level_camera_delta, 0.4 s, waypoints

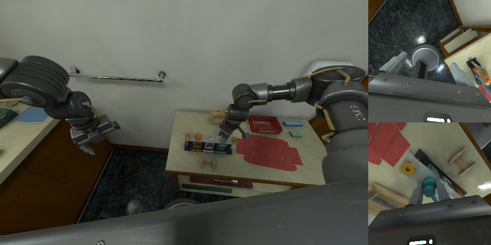R 223 590 354, 0 100 0, -66 0 -75, 31. L -304 437 238, 0 100 0, 81 0 58, 110. Camera 1539, 0 79 62, 100 0 0

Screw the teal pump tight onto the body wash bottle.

R501499500500502500513 L500500500
